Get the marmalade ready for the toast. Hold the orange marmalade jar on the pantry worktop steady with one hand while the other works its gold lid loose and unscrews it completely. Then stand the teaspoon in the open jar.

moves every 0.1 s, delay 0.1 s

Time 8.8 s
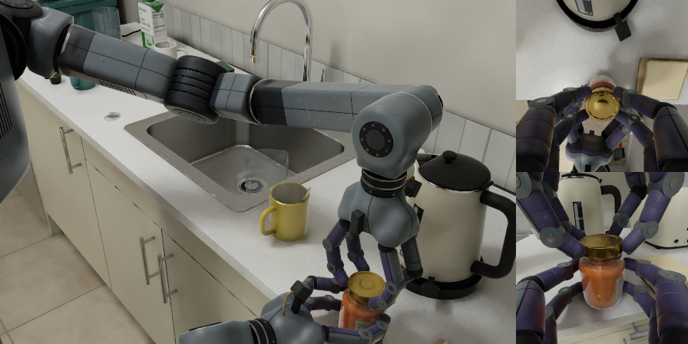C532 R541660398586523547548500412063t522459676i522541676m478542676r478459675e387648327 L543644400500600500572500430033t523526674i522474674m478470675r478532675e473598477

L499496500500449500500i501520493m501526491r501472490e497506496
L498496500500450500500t499488496i501518494m501525492r501473491e497507495
L498496499500450500500t499489496i501518494m501524492r501474491e497506496
L498496499500449500500t499490496i501517494m501523492r501475491e498505496
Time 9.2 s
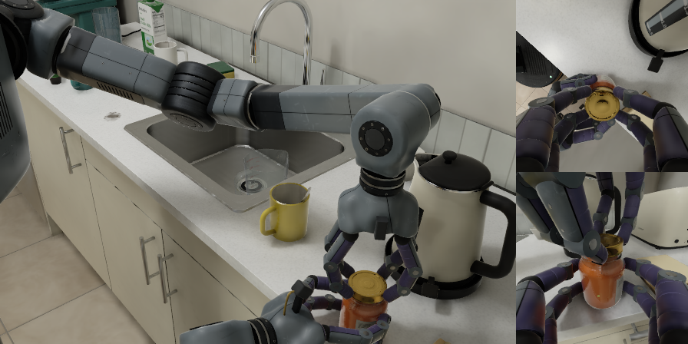C532 R542660398586523547548500412063t522459676i522541676m478541676r478459675e387648327 L543644400500600500600500499033t523526674i522474674m478469675r478532675e472601476

L498496500500449500500i501516494m501523492r501476491e498505496
L499496500500449500500i501517494m501524492r501475492e496506496
R499501500 L499495499500449500500t499488496i501519493m501526491r501473490
L499495499500449500500t499487496i501521493m501528490r501470489
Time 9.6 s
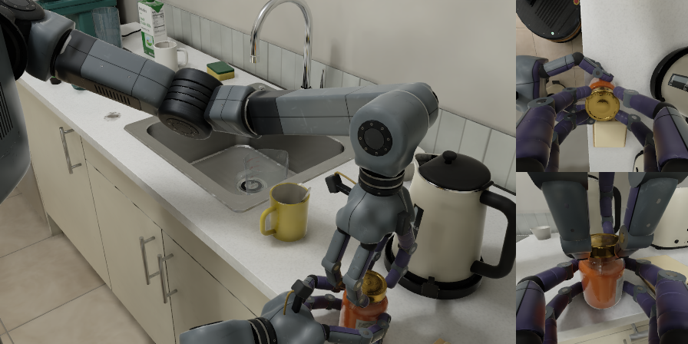C532 R542660398586522547548500412063t522459676i522541676m478541676r478459675e387648327 L542643400500600500565500576034t523526674i522474674m478469675r478532675e470604473

L499496499500449500500i501521492m501528489r501471489
L499496499500448499500i501521493m501528490r501471490
L499496500500454499500t498488496i502520493m502526491r502472490
L499498500500465500500t498489496i502518493m502525491r502473490e500499501
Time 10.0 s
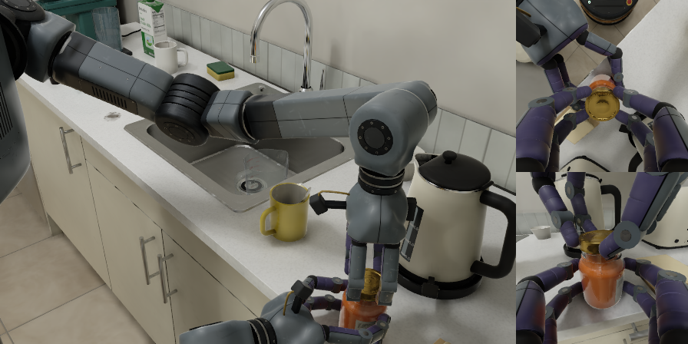C532 R541660398586523547548500412063t522459676i522541676m478541676r478459675e387648327 L542642399501600500496500600033t523526674i522474674m478470675r478532675e469605472

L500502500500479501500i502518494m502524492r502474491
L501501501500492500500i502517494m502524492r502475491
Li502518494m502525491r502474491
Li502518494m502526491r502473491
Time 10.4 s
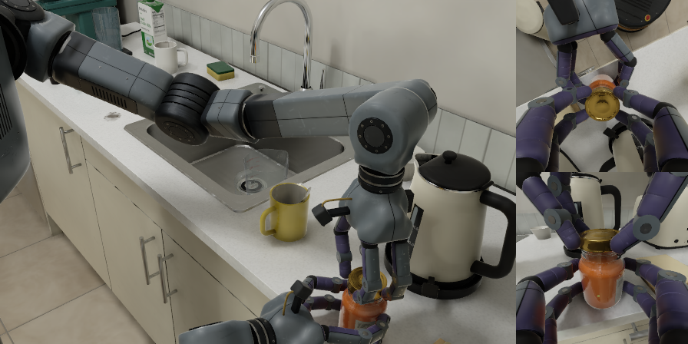C532 R541660398586523547548500412063t522459676i522541676m478541676r478459675e387648327 L542642399501600500477500597033t523526674i522474674m478469675r478532675e469605472

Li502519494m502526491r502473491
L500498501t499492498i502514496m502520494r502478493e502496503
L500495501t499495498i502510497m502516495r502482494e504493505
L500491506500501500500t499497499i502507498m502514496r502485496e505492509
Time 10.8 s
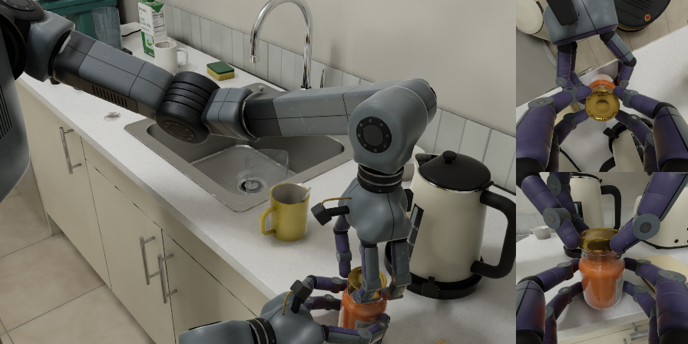C532 R541660398586523546548500412063t522459676i522541676m478541676r478459675e387648327 L542641399501600500477500597034t523527675i522474675m478469675r478532675e470604473

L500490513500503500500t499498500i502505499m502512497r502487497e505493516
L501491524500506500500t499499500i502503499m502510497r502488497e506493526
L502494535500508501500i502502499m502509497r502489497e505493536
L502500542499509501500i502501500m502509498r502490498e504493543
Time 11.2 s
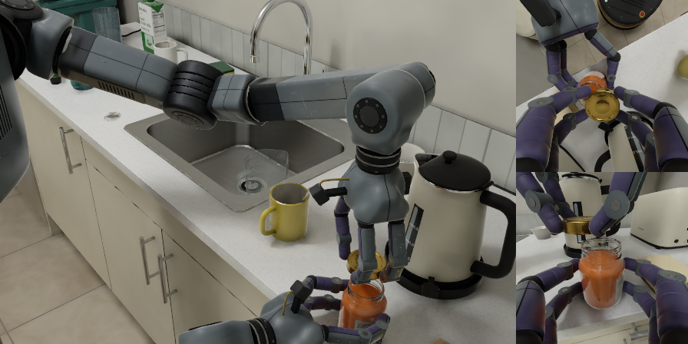C532 R541660398586522547548500412063t522459676i522541676m478541676r478459675e387648327 L543638409501600500485500599036t522528675i522473675m478468675r478532675e472601484

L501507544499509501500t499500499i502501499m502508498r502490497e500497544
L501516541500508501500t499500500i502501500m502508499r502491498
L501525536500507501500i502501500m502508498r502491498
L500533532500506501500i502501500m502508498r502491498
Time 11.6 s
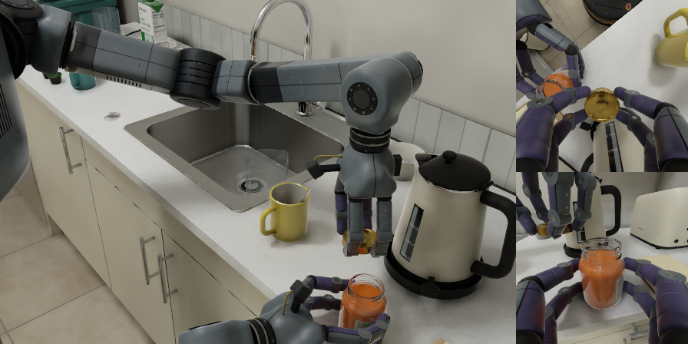C532 R541660398586523546548500412063t522459676i522541676m478541676r478459675e387648327 L543642425501600499496501600037t522528675i522472675m478468675r478532675e472601498

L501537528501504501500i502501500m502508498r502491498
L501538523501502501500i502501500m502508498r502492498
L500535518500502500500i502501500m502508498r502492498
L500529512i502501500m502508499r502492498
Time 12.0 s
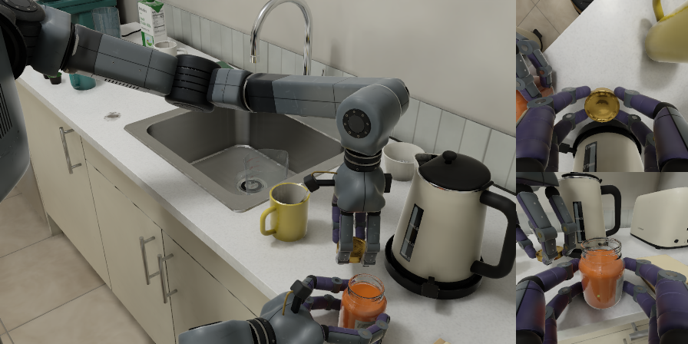C532 R541660398586523547548500412063t522459676i522541676m478541676r478459675e387648327 L543658436500600500502500600037t522528675i522472675m478468675r478532675e468607507

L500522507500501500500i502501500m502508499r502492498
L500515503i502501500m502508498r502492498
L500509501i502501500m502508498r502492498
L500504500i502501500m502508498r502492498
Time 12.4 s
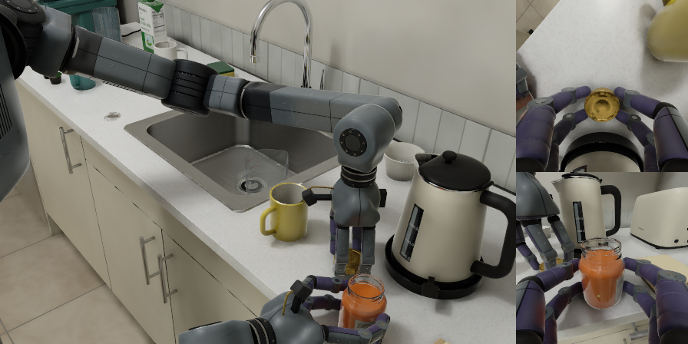C532 R541660398586523547548500412063t522459676i522541676m478541676r478459675e387648327 L543667439500600500503500600037t522528675i522472675m478468675r478532675e465611510

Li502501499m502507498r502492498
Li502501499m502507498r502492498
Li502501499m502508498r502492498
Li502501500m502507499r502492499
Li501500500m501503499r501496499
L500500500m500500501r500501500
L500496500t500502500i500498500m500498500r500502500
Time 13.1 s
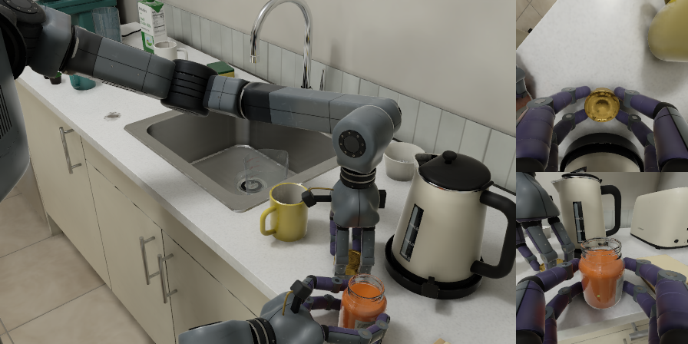C532 R541660398586523547548500412063t522459676i522541676m478541676r478459675e387648327 L543667439500600500503500600037t522528675i522472675m478467675r478532675e465611510

L500490500t500504500i500497500m500497500r500503500
L500479499t500504500i500496500m500497500r500503500
L500469500t500508500i500492500m500494500r500507500
L500461500501502500500t500507501i500492501m500496501r500505501
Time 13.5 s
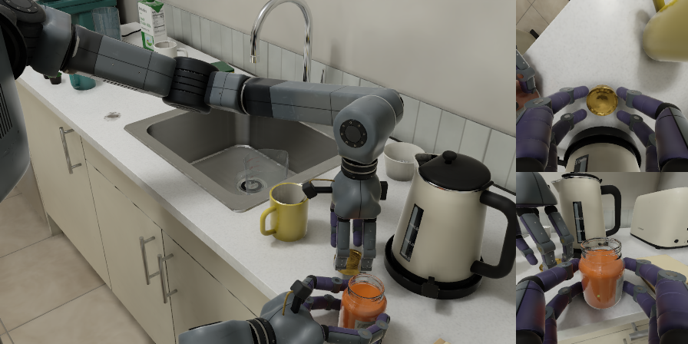C532 R541660398586523547548500412063t522459676i522541676m478541676r478459675e387648327 L543661439500600500503500600045t522532675i522468675m478464675r478536675e466610510

L499457501501504500500r500502501
L497458501502510499500t500502501
L495464502505517497500t500501500e506479506
L492471503507524497500i500499500e506474510
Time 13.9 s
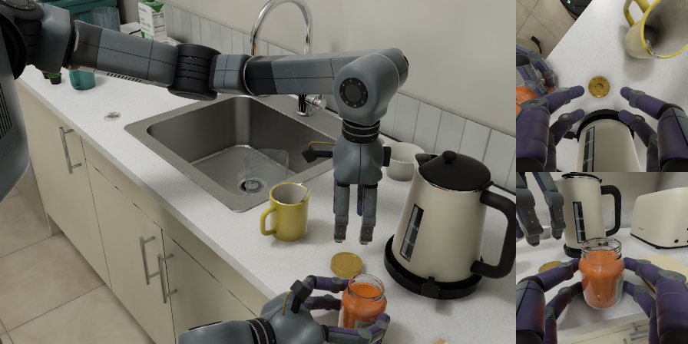C532 R541660398586523547548500412063t522459676i522541676m478541676r478459675e387648327 L543643439502600502515498599058t522539676i522461676m478460676r478540676e468603511

L490477504509530497500t500499500i500501500m500501500r500499500e505472512
L489482505510533497500t500490500i500509500m500510500r500491500e503473513
L489484504511534498500t500488500i500512500m500512500r500488500e502472512
L489486504512533499500t500499500i500501500m500502500r500498500e502475508
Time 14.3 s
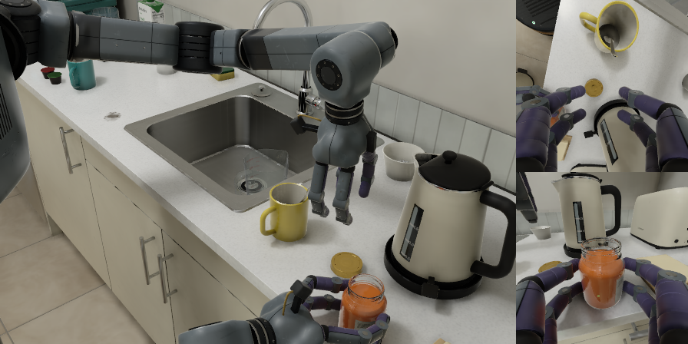C532 R541660398586523547548500412063t522459676i522541676m478541676r478459675e387648327 L538633442513598515561481577044t522531676i522468676m478468676r478532676e470588518

L489488504513533500500t500496499i500507499m500507499r500493499e501473508
L489490504513533501500t500497500i500504500m500504500r500496500e501473506
L489490505514532502500t500496499i500504499m500505499r500495499e500481504
Re499500502 L489492505515532503500t500494499i500507498m500508498r500492498e500479503
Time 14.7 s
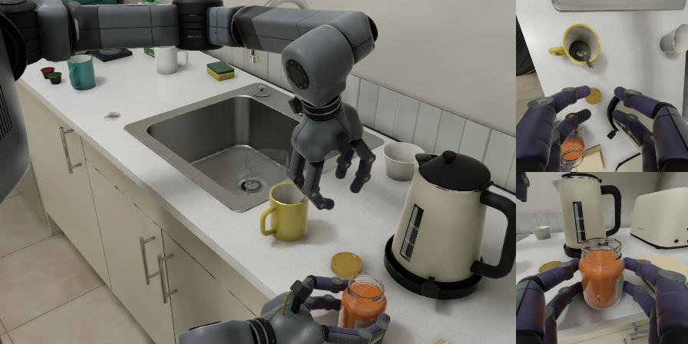C532 R541660398586522547548500412063t522459676i522541676m478541676r478459675e387649327 L534628444521595524587470539036t522528676i522473675m478473676r478528676e471580521

L489494504516531504500t500499500i500502500m500503500r500498500e500474501
L489495504517530504500t500497499i500505499m500506499r500495499
L489496504518530505500t500502501i500497502m500496501r500503501e499477500
L489499505519530506500m500496501r500503501e499476499
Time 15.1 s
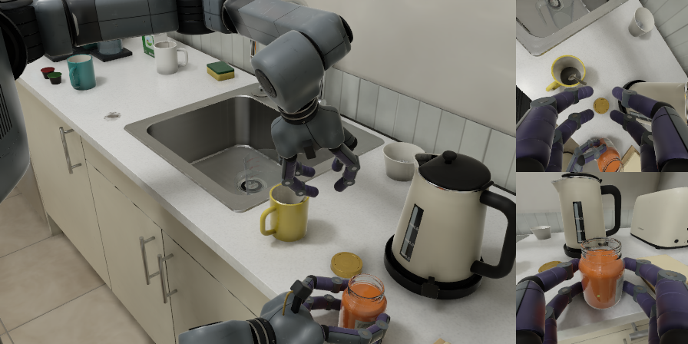C532 R541660398586523547548500412063t522459676i522541676m478541676r478459675e387649328 L529626447532588536594474480029t522525675i522477675m478478675r478523675e470568522

L490500505519529507500e500481496
L489501504520528508500e500477493
L489503504521528509500e500476491
L490503504520525509500e500482492
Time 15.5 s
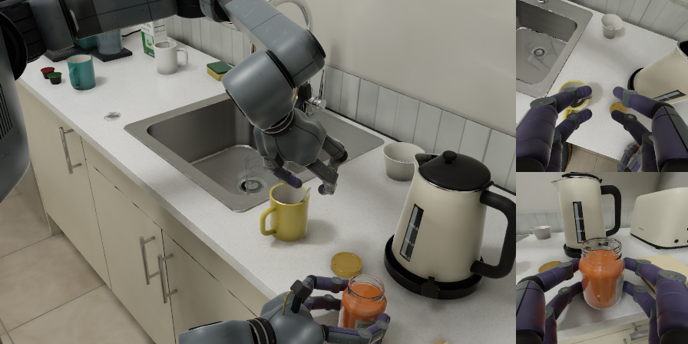C532 R541660398586523547548500412063t522459676i522541676m478541676r478459675e387649328 L525626449541579546577497437034t522526676i522474676m478474676r478526676e470558520

L491504504518521508500e499481492
L493504503513516506500e499481491
L495502502509511504500e499488494
L497501501505506503500
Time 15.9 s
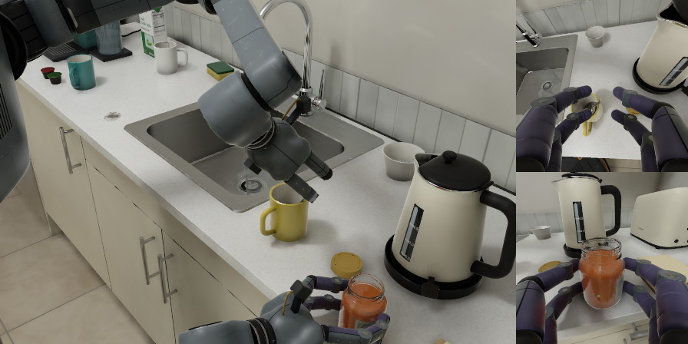C532 R541660398586523547548500412063t522459676i522541676m478541676r478459675e386649328 L522627450546573551560517422034t522526676i522474676m478474676r478526676e470552517

hold
hold
L502502502t500495500i500505500m500505500r500495500
L503505504t500492498i500512497m500512497r500489497
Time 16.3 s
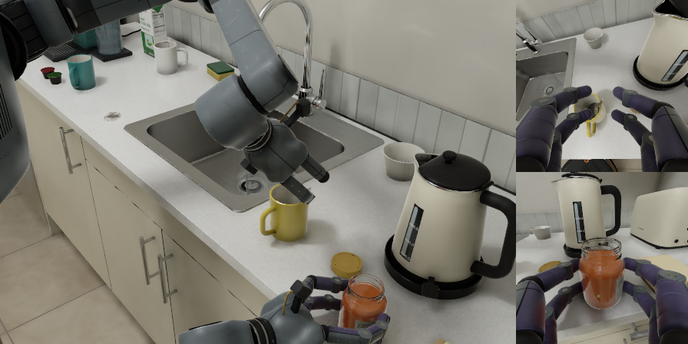C532 R541660398586523547548500412063t522459676i522541676m478541676r478459675e386649328 L521627451546572551557521420034t522526676i522474676m478474676r478526676e469551517

L505508507t500497500i500504500m500503500r500498500
L507510510t500492497i500512496m500511496r500489496
L509512512t500501501i500497501m500497501r500502501
L509513511
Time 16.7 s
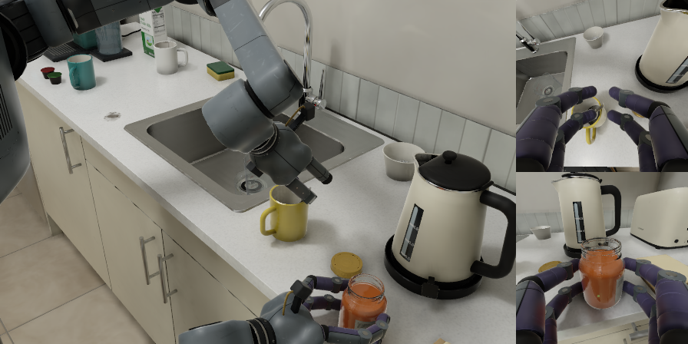C532 R541660398586523547548500412063t522459676i522541676m478541676r478459675e387649328 L524631454546572552557521420014t522518674i522484674m478484674r478517673e469552518

L507512509500500499500
L506509506t500497500i500503501m500502501r500499501
L504505504t500495500i500504500r500497501
L502502502i500505500m500504500
